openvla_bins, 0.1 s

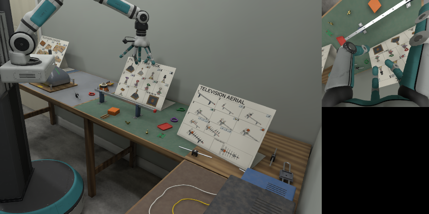R -126 -278 1487, -7 91 40, 46 -33 83, 55, tips 0 -36 147, 113 -37 128, 20 28 147, -21 29 147, -113 -37 129. Base. Camera 676, 7 -91 -40

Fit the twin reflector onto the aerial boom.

127 127 129 128 128 128 89 128 128 128 128 128 128 128 128 128 128 128 128 128 128 128 130 125 128
